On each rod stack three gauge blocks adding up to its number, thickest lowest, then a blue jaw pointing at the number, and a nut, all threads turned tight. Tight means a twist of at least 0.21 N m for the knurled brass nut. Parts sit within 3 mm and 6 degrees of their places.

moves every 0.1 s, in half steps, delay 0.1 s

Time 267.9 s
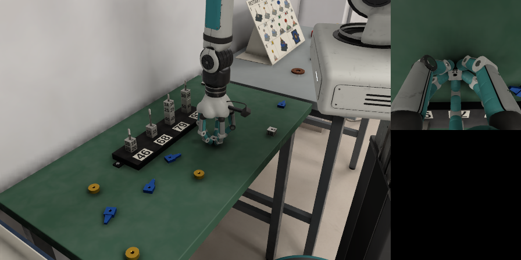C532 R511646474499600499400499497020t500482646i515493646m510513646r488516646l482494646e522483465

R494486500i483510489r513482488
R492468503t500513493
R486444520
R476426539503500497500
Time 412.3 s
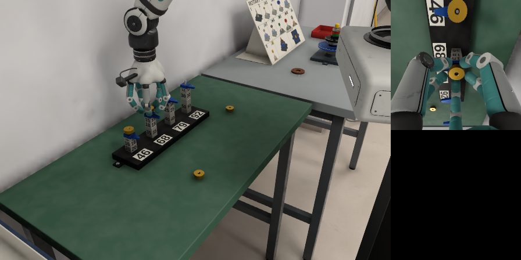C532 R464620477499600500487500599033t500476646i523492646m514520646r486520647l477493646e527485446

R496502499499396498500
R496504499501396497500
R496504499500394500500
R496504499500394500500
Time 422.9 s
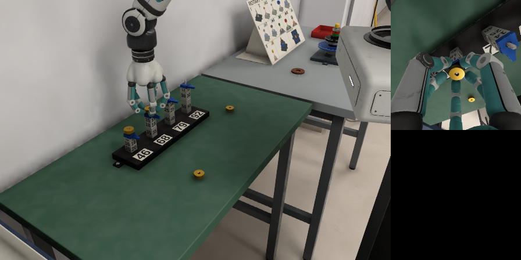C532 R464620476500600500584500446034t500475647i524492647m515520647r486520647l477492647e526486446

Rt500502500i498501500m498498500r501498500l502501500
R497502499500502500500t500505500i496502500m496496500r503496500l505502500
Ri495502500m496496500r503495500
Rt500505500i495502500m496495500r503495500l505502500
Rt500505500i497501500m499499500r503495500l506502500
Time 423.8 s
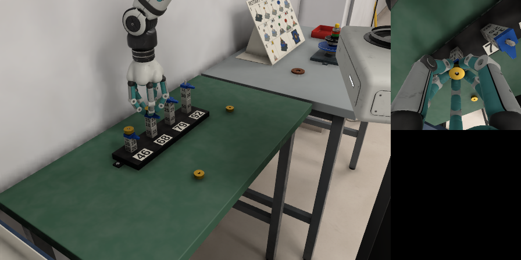C532 R464620476500600500579500438025t500480647i521493647m513517647r489516647l482495648e527486446

R496502499499596498500t500510495i485505492m489486491r509487492l514503492
R496502499500604500500t500511494i483506491m488485490r510486491l516504491
R497502499500606500500t500512494i482506490m487484489r511485490l517504490
R497502499500604500500
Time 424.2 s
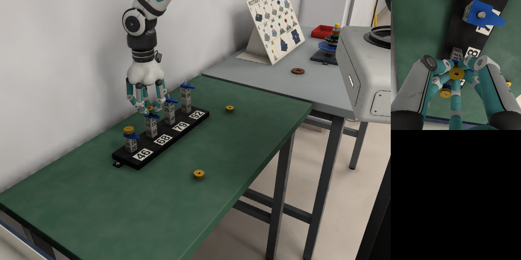C532 R464620477500600500523500403022t500481646i519494646m512516647r489515646l483495646e526486446

R498502501500604500500
R498502501499604498500r512486490
R497502499499606498500
R497502499500606500500
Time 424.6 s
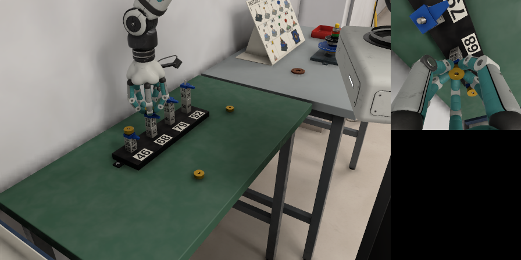C532 R464620477500600499448499415022t500481646i519494646m512515647r489514646l483495646e527486446

R497502499500604500500
R497502499500604500500
R497502499499604498500
R497502499499604498500
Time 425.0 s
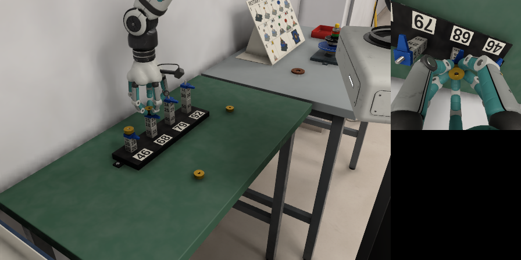C532 R464620477499600500403499477022t500481646i519494646m512515647r489514646l483495646e527486446

R497502499500606500500
R497502497500606500500
R497502497500604500500m486485488r512487490
R497502497500604500500
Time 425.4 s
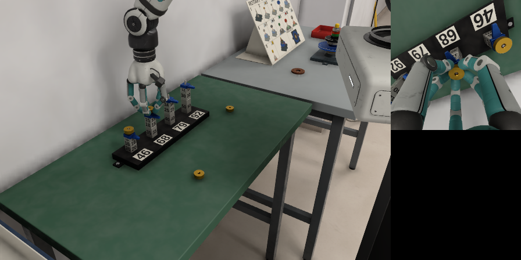C532 R464620477500600500415500552022t500481646i519494646m512515647r489514646l483495646e527486446

R497502497500604500500
R497502497500606500500
R497502497500606500500
R497502497500604500500
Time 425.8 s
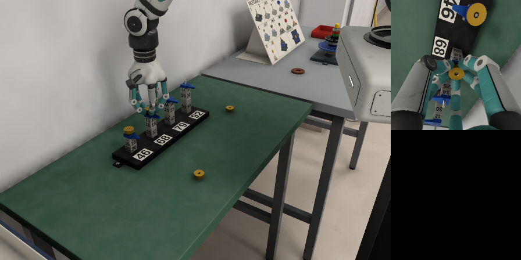C532 R464620477499600500477500597022t500481646i519494646m512516647r489514646l483495646e527486446

R497502497500604500500
R495502498499606498500
R495502498499606498500
R495502498500604500500
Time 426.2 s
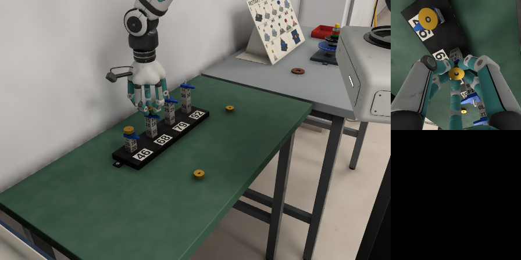C532 R464620476500600500552500585022t500481646i519494646m512516647r489515646l483495646e527486446

R495502498500604500500
R495502498500604500500
R495502498502594499500
R495502498502578499500
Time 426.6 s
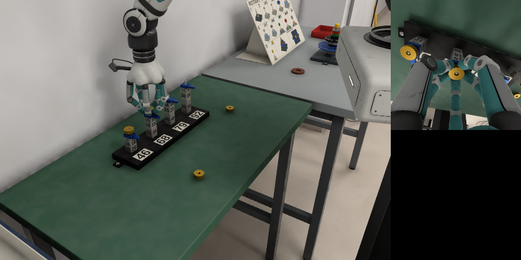C532 R464620476500600500597500524022t500481646i519494646m512516647r489515646l483495646e527486446

R495502498500548500500
R496500499500520500500
hold
Rt501510495i485505492m488488492r511490493l514504492
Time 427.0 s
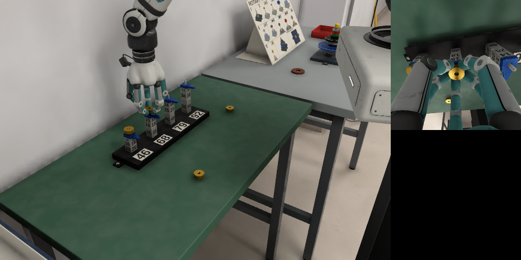C532 R464620476500600500599500485022t500481646i519494646m512516647r489515646l483495646e526486445

Rt501508496i488504494m490490494r509493495l511503494
Rt500503498i494502497m496496497r504497497l505501497
Rt500499500i500499500m500499500r500499500l500499500
R497502499500498500500m500500499r500500499
Rt500499500i501500500l500499500
R497504497500480500500i501500499m500500499r500500499l500500499
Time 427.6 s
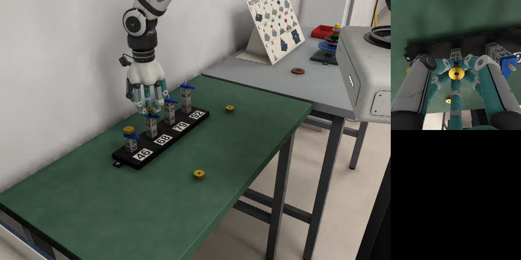C532 R464620476500600500599500486026t500480647i521493647m513517648r488516647l482494647e527486445

R497504497500452500500t500498499i502500499m501501499r499501499l498500499
R497504499499426498500t500496499i503498499m503503499r498503499l496499499
R497504499499408498500t500497500i503498500r498504500
R497504499500398500500i502499500m502502500r499502500l498499500
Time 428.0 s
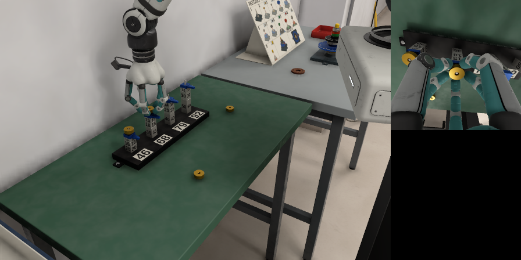C532 R464620476500600500596500527030t500477646i523493646m514519646r487518646l480493646e526486445

R499504498500396500500i500500501r499502501l498499501
R500504500500394500500t500499500i499500500m499500500
R498504501500394500500
R497504499500396500500t500499500l499500500
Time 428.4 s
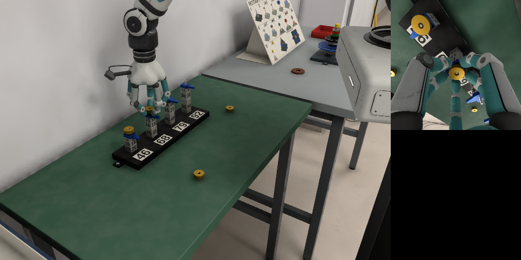C532 R464620476500600500549500587034t500476646i524492647m515520646r485520647l477492647e527486446

R496504499500396500500
R496504499500394500500
R497504499500394500500
R497504499502396499500
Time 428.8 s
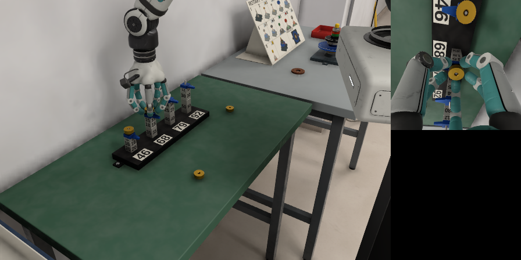C532 R464620477499600500473500596034t500475646i523492646m515520646r485520647l477493647e527486446

R496504501502396499500
R496504499499394498500
R496502499499396498500
R496502499500396500500
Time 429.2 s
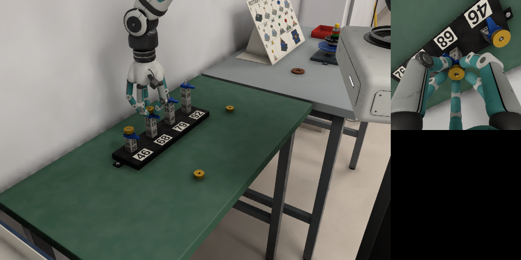C532 R464620477500600500413500549034t500475646i523492646m515520646r485520647l477493647e527486446

R496504499500394500500
R497504499500394500500
R497504497500396500500
R495504498502396499500
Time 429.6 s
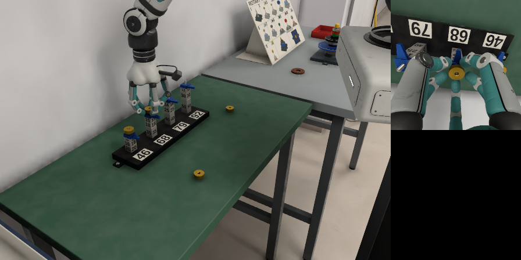C532 R464620477500600499404499473034t500475646i523492646m515520646r485520647l477493647e527486446

R495504498502396499500
R495504498500394500500
R497504497500394500500
R497502499500396500500
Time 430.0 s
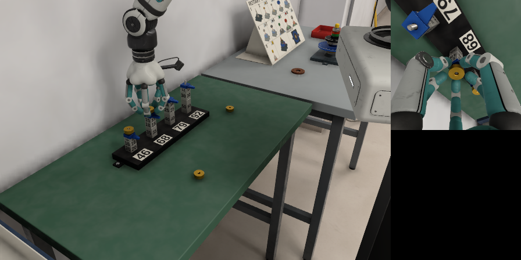C532 R463620477500600500451500413034t500475646i523492646m515520646r485520647l477493647e526486446

R497502497500396500500
R497504497502396499500
R497504497502394499500
R497504497500394500500
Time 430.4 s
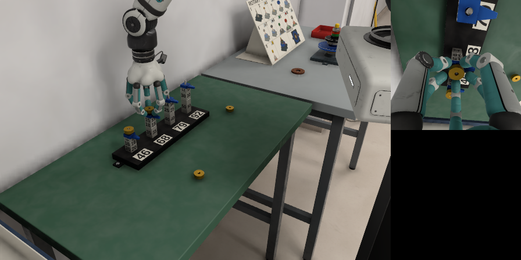C532 R464620477500600500527500404034t500475646i523492646m515520646r485520647l477493647e526486446

R497502499500402500500
R497502499500418500500
R497504497500442500500
R497504497500472500500
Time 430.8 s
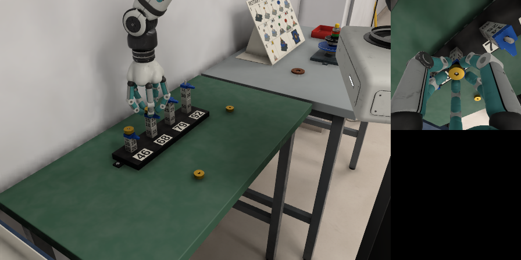C532 R464620476500600500581500441034t500475646i523492646m515520646r485520647l477493647e526486446

hold
hold
hold
R496504499t500502500i498501500m499498500r502497500l503501500
R496504499499502498500t500504500i496502500m497496500r503496500l505501500
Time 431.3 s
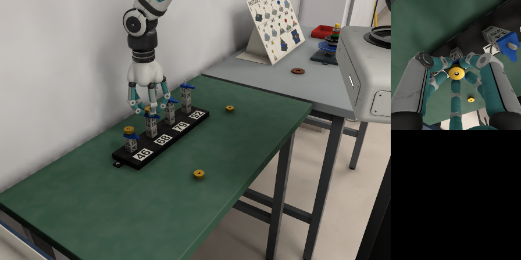C532 R464620476500600500585500447034t500475646i523492646m515520646r485520647l477493647e526486446

hold
Rt500504501i496501500m497496500r504495500l505502500
R497504499t500504501i500499500m500499500r504495500l505502500
R497504499502506499500t500504500i501500500m501500500r501499499l505502500
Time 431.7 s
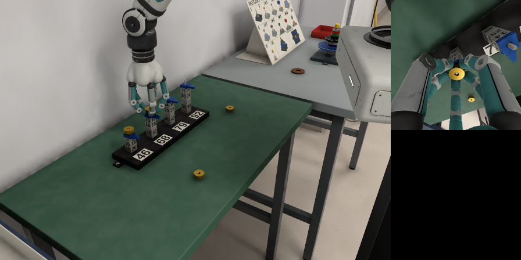C532 R464620476500600500584500446026t500480647i521493647m513517647r488516648l482494647e526486446

R497504499502528499500t500502498i496502498m497496498r503496497l504501498
R497504499500556500500t500507496i488505494m492490494r507490493l510503494
R498504501500580500500t500511493i482507490m488485490r511484490l516505490
R496504501500596500500t500512494i482507490m488485490r511484490l517505490
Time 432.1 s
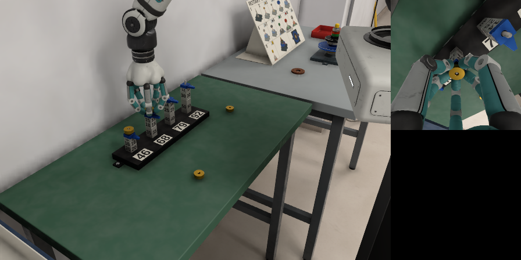C532 R464620476500600500566500424023t500481646i520493646m513516647r489515647l483495647e526486446

R496502499500604500500t500512493i482506490m488485490r512484489l518505489
R498502501500606500500
R498502501500604500500r512485490
R498502501499604498500t500512494
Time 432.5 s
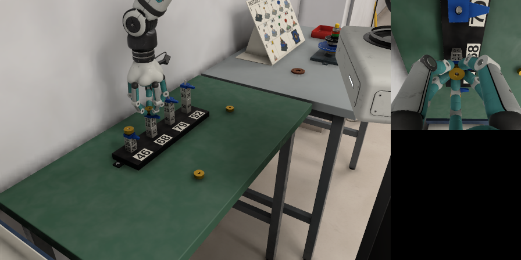C532 R464620477500600500494500400022t500482646i519494646m512516646r489514647l484495646e526486446

R497502499499604498500
R497502499500606500500
R497502499500606500500
R497502499500604500500
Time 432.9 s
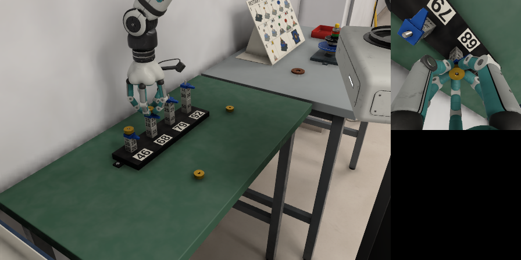C532 R464620477500600500425499433022t500481646i520494646m512516646r489514647l484495646e527486446

R497502499499604498500
R497502499499606498500m487486489r513486489
R497502499500606500500
R497502497502604499500
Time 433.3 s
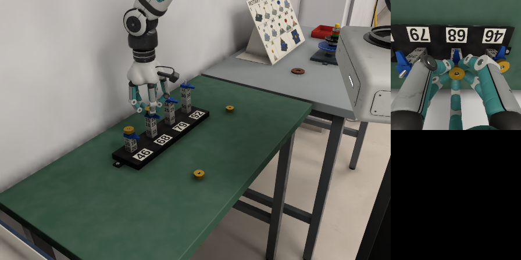C532 R464620477500600499400500506022t500481646i520494646m512516646r489514647l484495646e527486446

R497502497500604500500
R497502497500604500500
R497502497500606500500
R497502497500606500500
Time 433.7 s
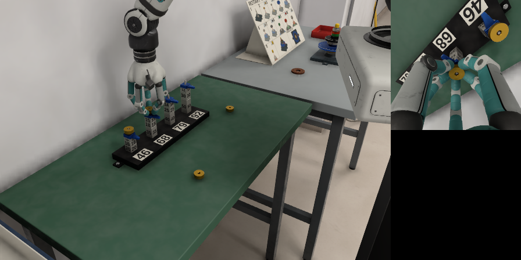C532 R464621477500600500433500574022t500481646i520493646m512516646r489514647l484495646e527486446

R497502497500606500500
R495502498500604500500
R495502498500604500500m487487490l517504489
R495502498500606500500
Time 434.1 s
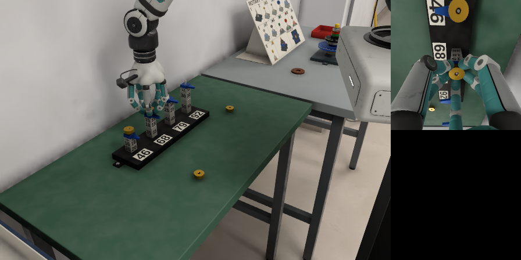C532 R464621477500600500505500600022t500481646i520493646m512516646r489514647l484495646e527486446

R495502498500606500500
R495502498500604500500
R495502498500604500500
R495500498500606500500
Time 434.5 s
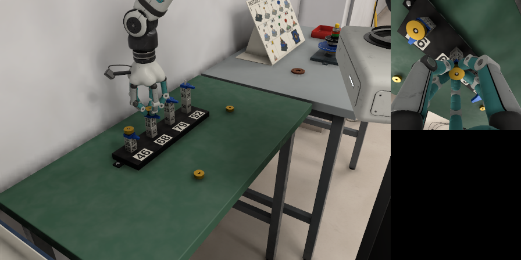C532 R464621476500600500574500567022t500481646i520494646m512516646r489514647l484494646e526486446

R494500500500604500500
R496502499500594500500
R496500499500578500500
R496500499500548500500
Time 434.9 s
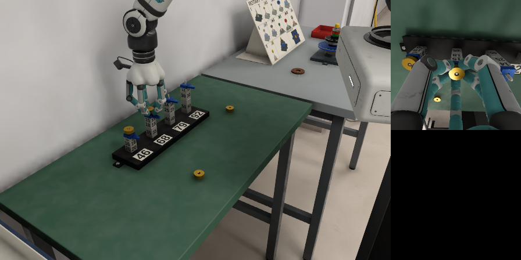C532 R464621476500600500600500500022t500481646i520494646m512516646r489514647l484494646e526486446

R496502499500520500500
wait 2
Rt500508496i488503494m491491494r509491494l512502494
Rt500502499i497501499m498498499r502498499l503501499
R496500499502498499500t500499500i501500500m500501500r500501500l499500500
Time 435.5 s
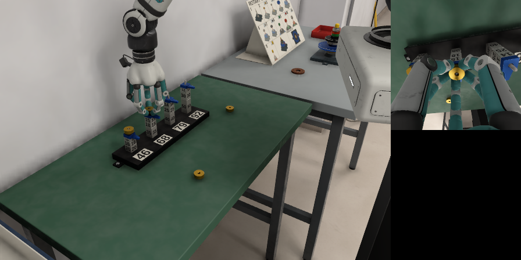C532 R464621476500600500599500485022t500481646i520494646m512516646r489515647l484494646e526486446

R497502499500494500500
R497502499500472500500t500499499m500500499r500500499l500499499
R497504499500446500500i501499499m500500499r500500499l499499499
R497504499500420500500t500496500i503498499m502502499r499502499l497499499
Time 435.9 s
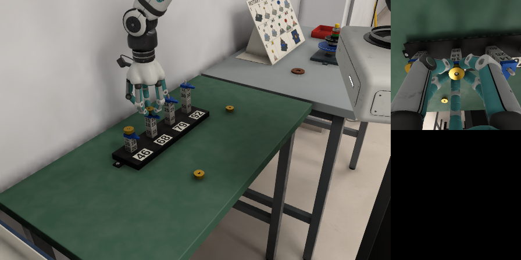C532 R464620476500600500600500500026t500480646i521494647m513518647r487517647l482493647e526486446

R499504498500404500500i503499500m503502499r499503499
R499504498502398499500m503502500
R497504499502396499500t500499500i500500501m501501500r499502500l498500500
R497502499499396498500m500500501r499502500l498500501
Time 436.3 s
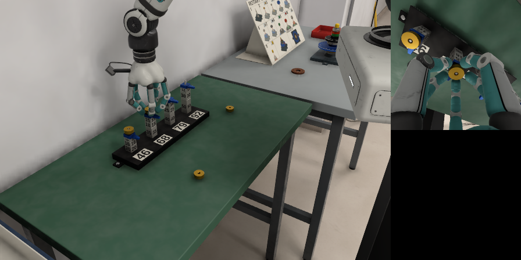C532 R464620476499600501576500565032t500476646i524493646m515520646r486519646l479493646e527486446

R497502499499398498500r499501500
R498504501500398500500
R497504499500396500500t500499500l499500500
R496504499500396500500
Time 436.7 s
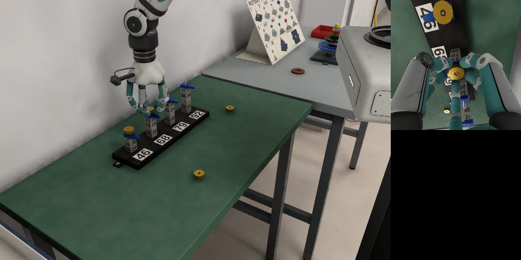C532 R464620477500600500509500600033t500476646i523492647m515520647r485520646l477493647e527486446

R496504499500396500500
R496504501500396500500
R497502499500396500500
R496502499499398498500
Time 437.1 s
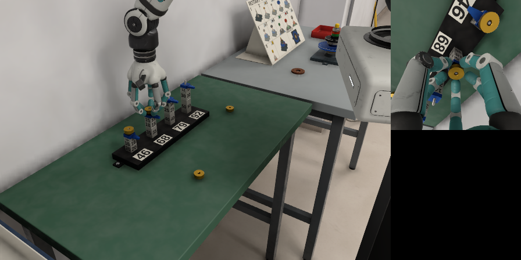C532 R464620477499600500436500577034t500475646i523493647m515520647r485520646l477493646e527486446

R496504499502398499500
R496504499502396499500
R497504497500396500500
R495504498500396500500
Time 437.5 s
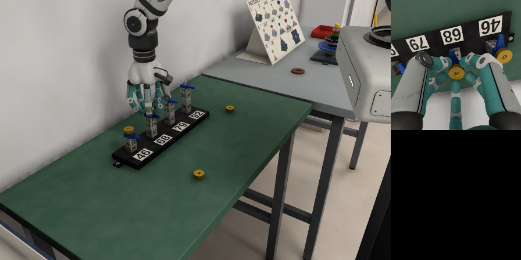C532 R464620477500600500401500511034t500475646i523492647m515520647r485520646l477493646e527486446

R496504499500396500500
R496502499502396499500
R497504499502398499500
R497504497499398498500
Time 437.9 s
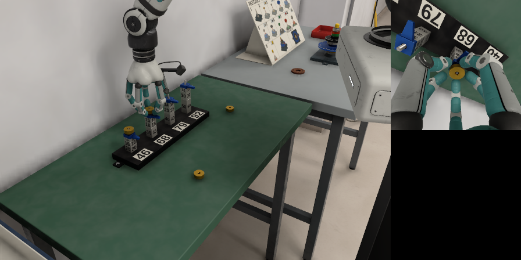C532 R464620477499600500422500438034t500475646i523492647m515520647r485520646l477493646e527486446

R495504498499396498500
R495504498500398500500
R497504497500412500500
R497502497500430500500
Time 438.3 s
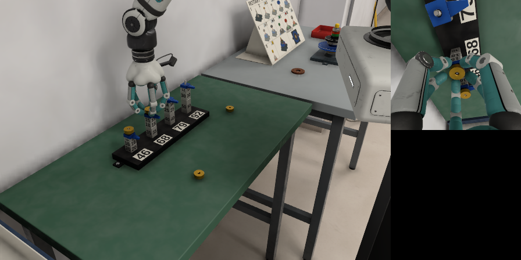C532 R463620477500600500485500401034t500475646i523492647m515520647r485520646l477493646e526487446

R497502499500458500500
R497504499500484500500
hold
hold
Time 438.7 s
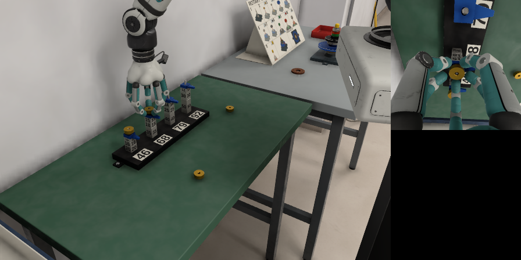C532 R464620477500600500512500401034t500475646i523492647m515520647r485520646l477493646e526486446

Rt500502500i497501500m498498500r502498500l502500500
Rt500504500i495502500m497496500r503496500l504501500
Rm497496500
R497504497502502499500t500504500i495502500m497496500r503496500l504501500
Rt500504500i499500499m500500499r503496500l504501500
R495504498500506500500t500504500i500500499m500500499r503496500l504501500
